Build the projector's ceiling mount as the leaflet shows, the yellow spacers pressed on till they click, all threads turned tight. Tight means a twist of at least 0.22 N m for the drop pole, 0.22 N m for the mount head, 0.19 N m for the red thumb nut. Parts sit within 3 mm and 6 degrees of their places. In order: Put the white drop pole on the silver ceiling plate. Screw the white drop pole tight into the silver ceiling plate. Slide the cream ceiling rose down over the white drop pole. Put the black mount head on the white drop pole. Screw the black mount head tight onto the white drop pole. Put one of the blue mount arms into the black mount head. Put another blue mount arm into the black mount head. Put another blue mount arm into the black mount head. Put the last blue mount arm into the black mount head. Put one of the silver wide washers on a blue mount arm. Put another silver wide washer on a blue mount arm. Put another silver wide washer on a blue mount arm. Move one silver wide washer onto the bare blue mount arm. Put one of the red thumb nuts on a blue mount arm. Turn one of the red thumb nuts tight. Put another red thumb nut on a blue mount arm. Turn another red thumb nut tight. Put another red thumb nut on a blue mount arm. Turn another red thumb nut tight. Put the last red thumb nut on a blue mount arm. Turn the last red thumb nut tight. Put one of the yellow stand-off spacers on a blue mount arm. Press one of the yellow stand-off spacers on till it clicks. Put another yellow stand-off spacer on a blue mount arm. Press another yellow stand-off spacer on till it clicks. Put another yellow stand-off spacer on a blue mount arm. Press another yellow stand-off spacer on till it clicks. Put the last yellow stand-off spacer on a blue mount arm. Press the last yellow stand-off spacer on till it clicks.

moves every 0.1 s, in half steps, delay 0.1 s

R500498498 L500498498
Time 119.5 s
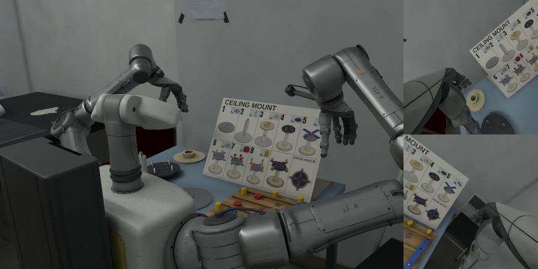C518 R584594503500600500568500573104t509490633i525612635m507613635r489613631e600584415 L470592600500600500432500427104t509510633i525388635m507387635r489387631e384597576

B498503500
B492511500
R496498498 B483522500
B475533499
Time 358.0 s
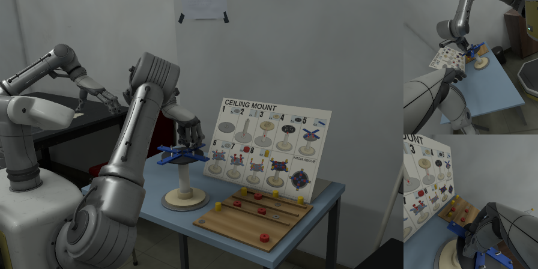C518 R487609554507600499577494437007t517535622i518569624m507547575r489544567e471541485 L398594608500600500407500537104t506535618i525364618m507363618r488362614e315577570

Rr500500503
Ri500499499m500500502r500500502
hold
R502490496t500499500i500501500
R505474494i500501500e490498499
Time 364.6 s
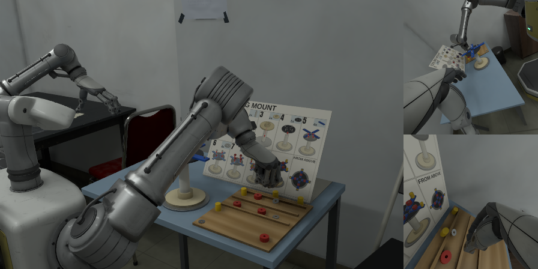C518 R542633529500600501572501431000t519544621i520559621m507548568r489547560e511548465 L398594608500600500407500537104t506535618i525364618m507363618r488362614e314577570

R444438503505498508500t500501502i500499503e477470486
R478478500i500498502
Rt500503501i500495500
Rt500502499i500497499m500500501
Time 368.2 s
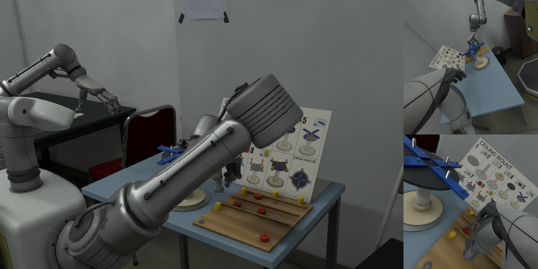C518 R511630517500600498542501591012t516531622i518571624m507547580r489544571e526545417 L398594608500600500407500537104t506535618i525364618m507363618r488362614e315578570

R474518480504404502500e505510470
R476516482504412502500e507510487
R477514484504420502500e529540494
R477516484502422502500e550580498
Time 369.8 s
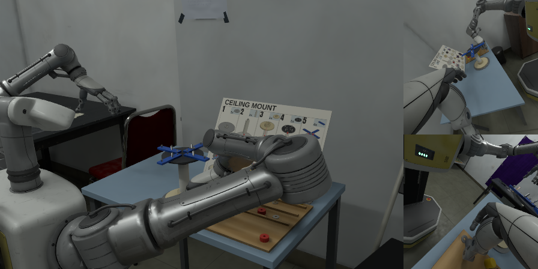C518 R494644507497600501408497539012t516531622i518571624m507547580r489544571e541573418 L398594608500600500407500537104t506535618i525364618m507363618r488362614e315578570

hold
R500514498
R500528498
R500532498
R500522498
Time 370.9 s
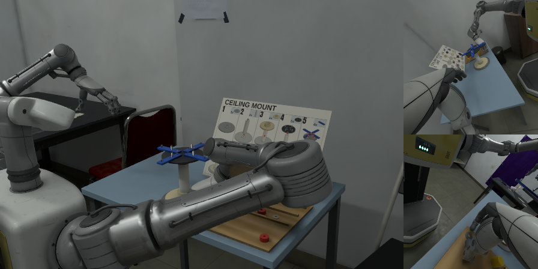C518 R494649507497600501408497539011t516531622i518570624m507547580r489544571e542576419 L398594608500600500407500537104t506535618i525364618m507363618r488362614e315578570

hold
Rt501505500i501495500
Rt501504500i501495500
Rt500504500i500495500
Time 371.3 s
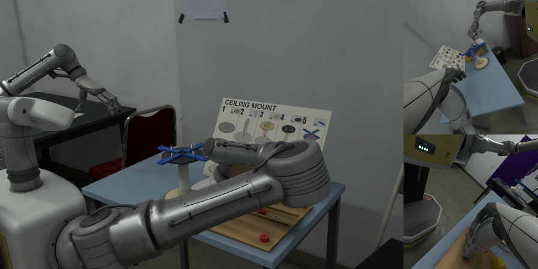C518 R494649507497600501408496539005t517536622i519568624m507547580r489544571e542576419 L398594608500600500407500537104t506535618i525364618m507363618r488362614e315578570

R502502496t501505500i500494499
Rt500499500
Rt500503499i500496498m500500499
Rt500506498i501493497m500500497r500500497
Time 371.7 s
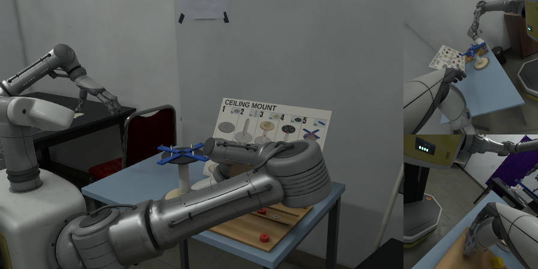C518 R494649507497600501408496539002t518538623i518566625m507547580r489544571e542576419 L398594608500600500407500537104t506535618i525364618m507363618r488362614e315578570

Rt501507497m500500496
Rt500507497r500500497
Rt500507497m500500497r500500497
Rt500507498m500500497r500500497
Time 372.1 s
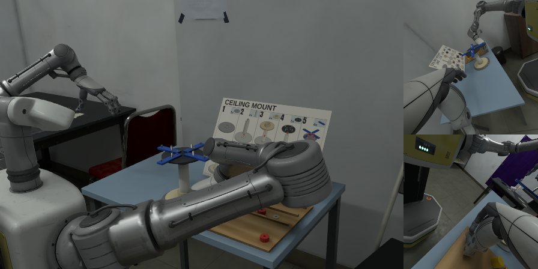C518 R494649507497600501408496539002t518538622i518566624m507547576r489544568e542576419 L398594608500600500407500537104t506535618i525364618m507363618r488362614e315578570

Rt500507498m500500497r500500497
Rt500507498m500500497r500501497
hold
Rt500507497m500500497r500501497
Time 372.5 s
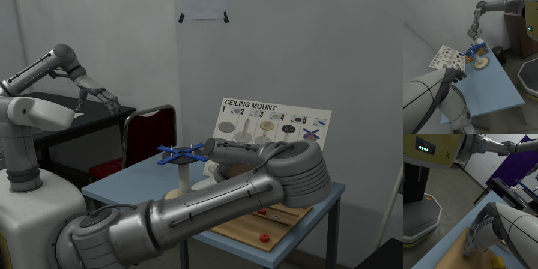C518 R494649507497600501408496539002t518538623i518566624m507547572r489544564e542576419 L398594608500600500407500537104t506535618i525364618m507363618r488362614e315578570

hold
R500490498t500507497m500501497r500501498
R500472498e494484501
R498442504t500505498m500501499r500501499e490472501
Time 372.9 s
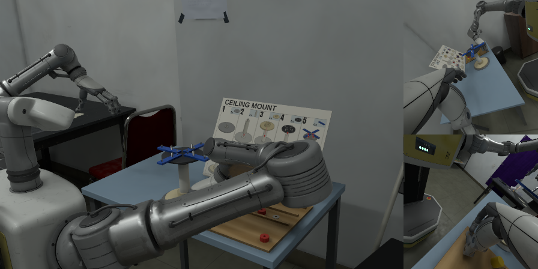C518 R494649507497600501408497539002t518538622i518566624m507547569r489545561e542576419 L398594608500600500407500537104t506535618i525364618m507363618r488362614e315578570

R491412509t500503499i501495498m500500501r500500501e488464503
R487390515498504496500t500503499i501496498m500500503r500499502e481452508
R482378519493512487500t500503499m500500504r500499503e470434517
R477376528488522479500r500499503e455416534
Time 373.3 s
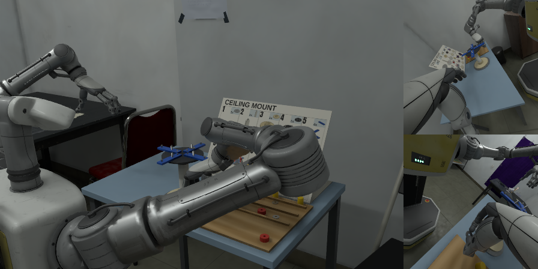C518 R493633509498600501408498540003t518538622i518566624m507548570r489545562e539568419 L398594608500600500407500537104t506535618i525364618m507363618r488362614e314578570

R468378539483530470500e439402555
R457394556481532470500e429406578
R445414573482528474500e423422600 L500498498
R440444583487518483500t500504499m500499501e428448606
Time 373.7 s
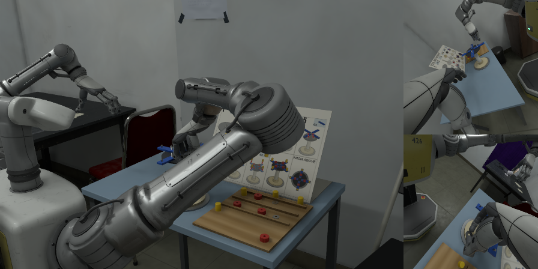C518 R487608517515598488419519556003t518538622i519566624m507548572r489545565e528549429 L398594608500600500407500537104t506535618i525364618m507363618r488362614e315578570

R440474585t500505498i501495498e443474599
R450500570500502498500t500506498m500500499r500501499e461494581
R466514547t500506498i501494498m500501498r500501498e477506554
R482516523t500507498i501493497m500500497r500501497e489508531
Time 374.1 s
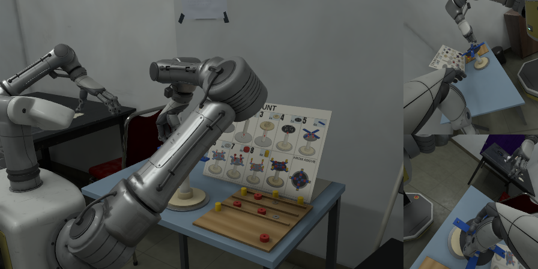C518 R476601534521596480426529561002t518538622i519566624m507547573r489545564e515541448 L398594608500600500407500537104t506535618i525364618m507363618r488362614e315578570

R495508508t500506498i500494497m500501497
Rt500504499i500496498m500500499
Rt500503499m500500502r500499502
Rt500503499
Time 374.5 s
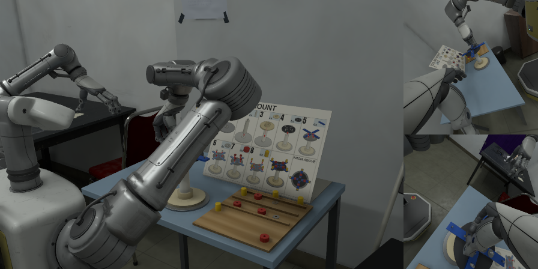C518 R473603538521596481426528561003t518538622i518566624m507548569r489546562e514542452 L398594608500600500407500537104t506535618i525364618m507363618r488362614e315578570

Rt500504499m500500503r500499503
hold
hold
hold
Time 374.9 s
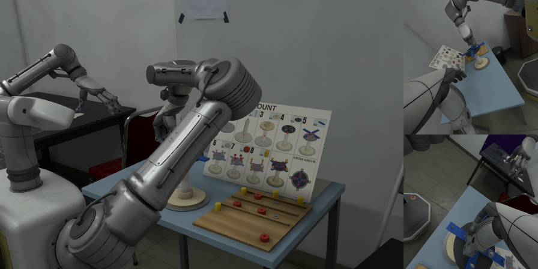C518 R473603538521596481426528561003t518538623i518566624m507548573r489544565e514542452 L398594608500600500407500537104t506535618i525364618m507363618r488362614e315578570

hold
R498500496
R498504496
R498506496
R500508498
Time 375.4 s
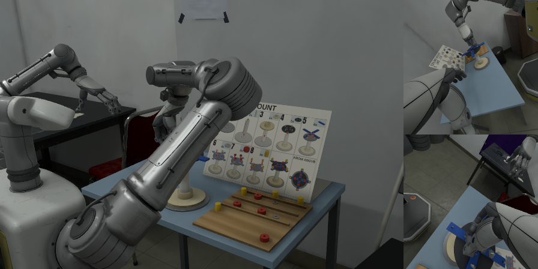C518 R473604537521596481426528561003t518538623i518566624m507548573r489544565e514542452 L398594608500600500407500537104t506535618i525364618m507363618r488362614e315578570

R500506498498500502500
R500506496
R500502496500500500500
R500500496
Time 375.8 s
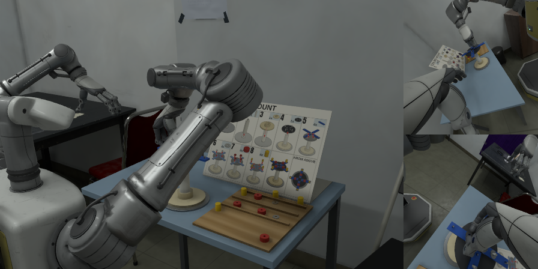C518 R473606537520596480425528560003t518538623i518566624m507548573r489544565e514543453 L398594608500600500407500537104t506535618i525364618m507363618r488362614e315578570

R500500496
hold
R503500494502500502500
R503500494504500504500
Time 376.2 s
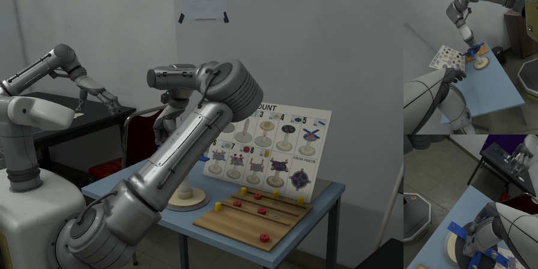C518 R473606537521596481426528561003t518538623i518566624m507548573r489544565e515543453 L398594608500600500407500537104t506535618i525364618m507363618r488362614e315578570

R505500492509500511500t500504498
R505500494516500520500
R505500494522500526500e541530463
R505502492522500528500
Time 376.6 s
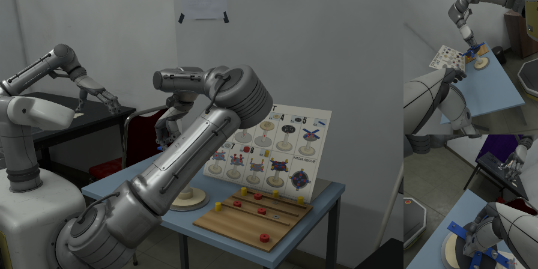C518 R474607537511599489423516562003t518538622i518566624m507548573r489544565e519546448 L398594608500600500407500537104t506535618i525364618m507363618r488362614e315578570

R503504494518500524500t500504499
R502506496511500515500t500504499i501496499
R500508496505500507500t500504499
R498508498t500504499
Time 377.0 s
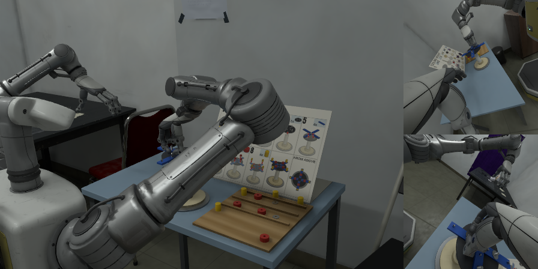C518 R474608537497600500422498563002t518538622i519566624m507548573r489544565e527552441 L398594608500600500407500537104t506535618i525364618m507363618r488362614e315578570

R500506498t499504498
R500508496t499504498
R500506496
hold
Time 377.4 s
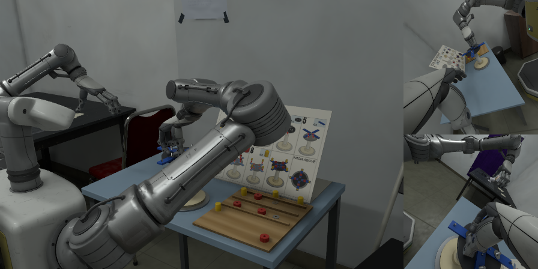C518 R474610537497600500422498563003t518538622i519566624m507548573r489544565e527553441 L398594608500600500407500537104t506535618i525364618m507363618r488362614e315578570

hold
Rt500502499i500498499
R500498498t500500501i500499500
Rt500499500i500501500
hold
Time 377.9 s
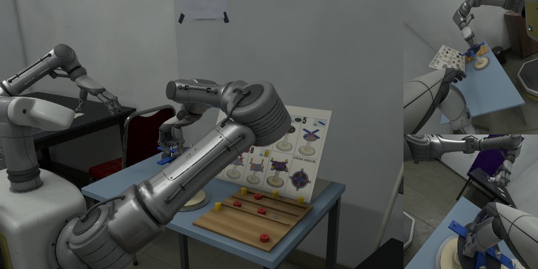C518 R474610537497600500422498563003t518538623i519566624m507548573r489544565e527553441 L398594608500600500407500537104t506535618i525364618m507363618r488362614e315578570

Rt500497500i500502500m500500501r500500501
Rt499495500i499504500m500499504r500499503
Rm500499505r500499505
Ri500501500m500500505
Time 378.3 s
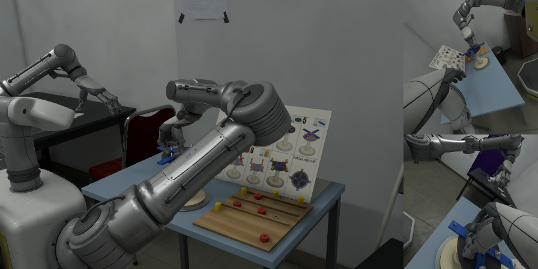C518 R474610537497600500422498563008t517534622i518569624m507547576r489544567e527553441 L398594608500600500407500537104t506535618i525364618m507363618r488362614e315578570

Ri500500499r500500503
hold
R500494496t500499500i500501500
R504480496i500501500
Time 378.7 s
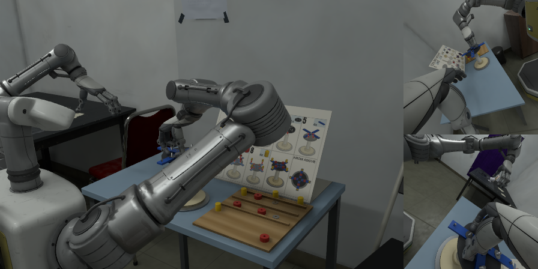C518 R474610537497600500422498563010t517532622i518570624m507547579r489543571e527553441 L398594608500600500407500537104t506535618i525364618m507363618r488362614e315578570

R514466495t500499500m500500501
R543462494500502500500e505500486
R577466493e514510479
R605474489502504500500e522522474
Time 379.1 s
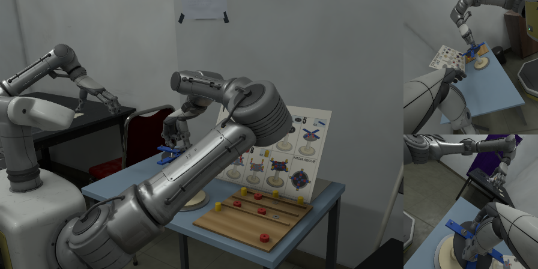C518 R480603536497600500423498564011t517531622i518571624m507547580r489543571e527552440 L398594608500600500407500537104t506535618i525364618m507363618r488362614e315578570

R623486489e524530476
R630502487500504500500e524534480
R625522489500504500500e525538488
R621546489500506498500e525542490
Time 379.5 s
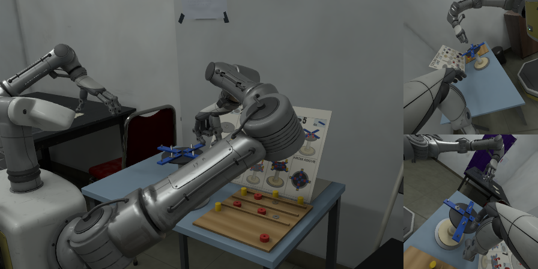C518 R505602534496600501425496566012t516531622i518571624m507547580r489543571e532558434 L398594608500600500407500537104t506535618i525364618m507363618r488362614e315578570

R615562488500506498500e525546494
R607576489500506498500e524550498
R599584491500506498500e522552502
R593592492e519554508
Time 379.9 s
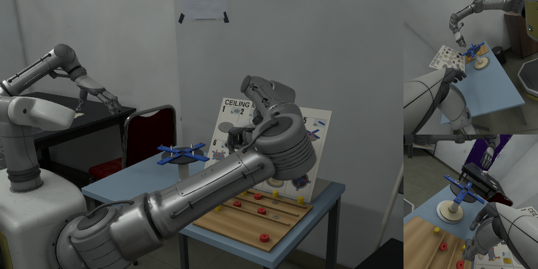C518 R528616533496600502427496569012t516531622i518571624m507547580r489543571e537567431 L398594608500600500407500537104t506535618i525364618m507363618r488362614e315578570

R589594492500504498500e517556508
R579590491502504498500e517554512
R569584492
R547566494500502498500
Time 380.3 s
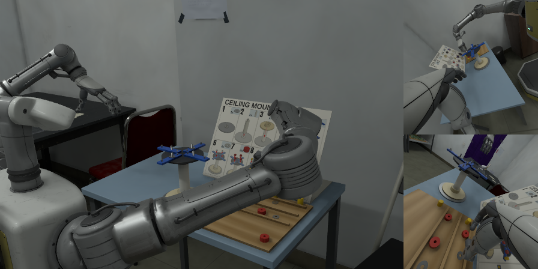C518 R548637531497600502429496571012t516531622i518571624m507547580r489543571e542581432 L398594608500600500407500537104t506535618i525364618m507363618r488362614e315578570

R526548496
R510524497
hold
hold
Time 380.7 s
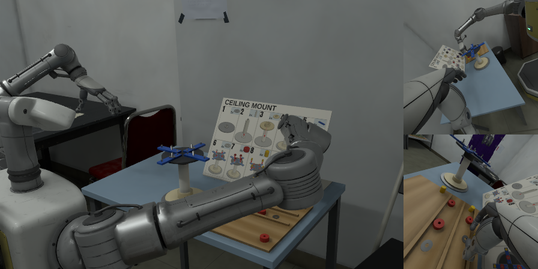C518 R551644531497600502430497571012t516531622i518571624m507547580r489543571e543585433 L398594608500600500407500537104t506535618i525364618m507363618r488362614e315578570

hold
hold
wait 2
R500514500
R502528500
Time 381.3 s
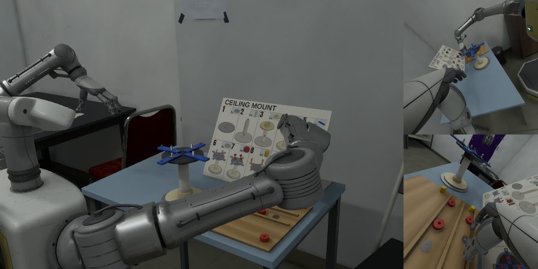C518 R551644531498600502430497571012t516531622i518571624m507547580r489543571e543585433 L398594608500600500407500537104t506535618i525364618m507363618r488362614e315578570

R502532500
R502522498e499508508
R500510498
hold
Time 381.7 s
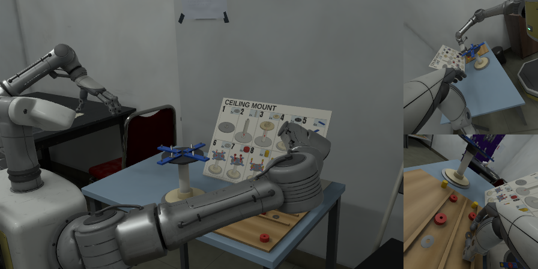C518 R552649532498600502430497571011t517531622i518571624m507547580r489543571e543587434 L398594608500600500407500537104t506535618i525364618m507363618r488362614e315578570

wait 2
Rt501503500i500497500
Rt501505500i500495500
hold
Rt501505500i501495500
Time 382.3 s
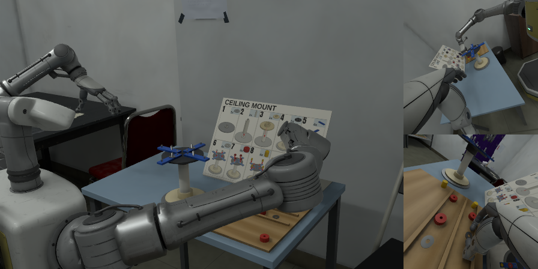C518 R551649532498600502430497571008t517534622i518569624m507547580r489543571e543587434 L398594608500600500407500537104t506535618i525364618m507363618r488362614e315578570

Rt501505500i501495500
Rt501505500i501495500
Rt500501500i500497500
Rt500502499i500497498m500500499
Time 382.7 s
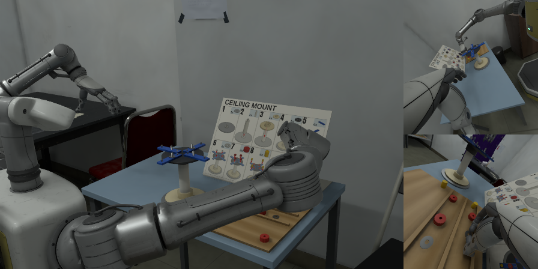C518 R551649532498600502430497571002t518539623i519566624m507547580r489543571e543587434 L398594608500600500407500537104t506535618i525364618m507363618r488362614e315578570

Rt501505498i501494497m500500496r500500497
Rt500506498
Ri501493498m500500497r500500497
Rm500500497r500500497
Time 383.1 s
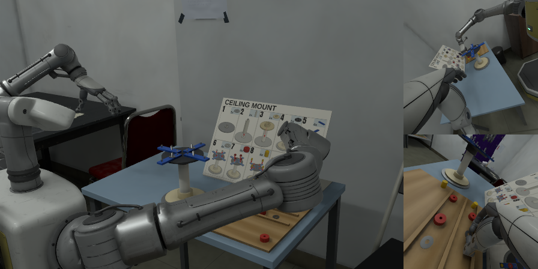C518 R551649532498600502430497571002t518539622i519566624m507547577r489544569e543587434 L398594608500600500407500537104t506535618i525364618m507363618r488362614e315578570

Rt500506498m500500497r500500497
Rm500500497r500500497
Rm500500497r500501497
hold
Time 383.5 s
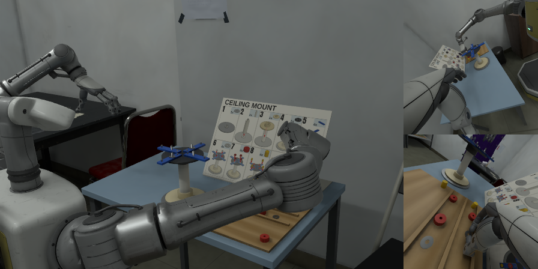C518 R551649532498600502430497571002t518539623i518566624m507547573r489544565e543587434 L398594608500600500407500537104t506535618i525364618m507363618r488362614e315578570

Rm500500497r500501497
hold
Rm500501497r500501498
R498490496500502500500
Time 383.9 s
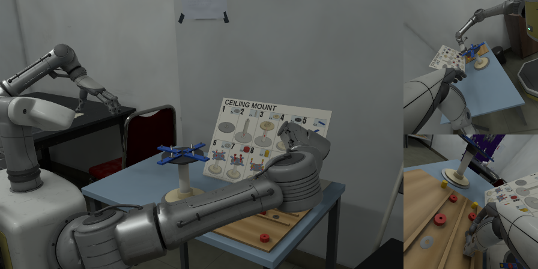C518 R551649532498600502430497571002t518539623i518566624m507548570r489545561e543587434 L398594608500600500407500537104t506535618i525364618m507363618r488362614e315578570

R496472496500504498500
R482444498498512498500t500505498i501494497r500501500
R462422503496526496500t500503499i501496498m500500501r500500501
R443404505493544493500i501497498m500499503r500500502e478412472
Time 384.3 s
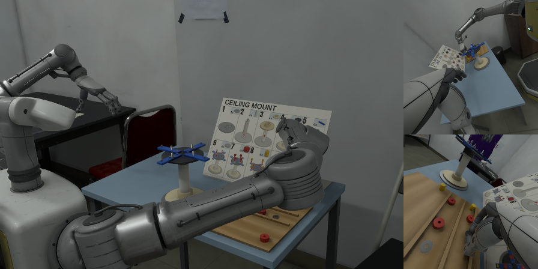C518 R549642532499600501434498575002t518538623i518565624m507548568r489546561e542580431 L398594608500600500407500537104t506535618i525364618m507363618r488362614e315578570

R429396506491560493500t500504498i501496498r500499503e464388475
R421392509486570495500t500505498m500500502e449378485
R417396509484578497500t500505498i500495498e436378502
R411402510484582499500t500506498i501494498m500500499r500500499e422380517
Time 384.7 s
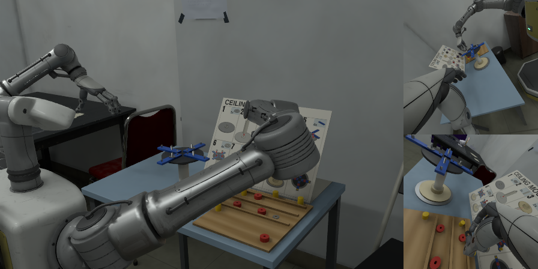C518 R535621533502600492472508596002t518538622i519566624m507548571r489545564e532555427 L398594608500600500407500537104t506535618i525364618m507363618r488362614e314578570

R403410512484584501500t500506498m500500498r500501498e411386530
R394426513484582503500t500506498i501494497r500501498e404398544
R387442512484578505500t500506498m500501498r500501498e399412553
R387464510486568505500t500506498e405430556
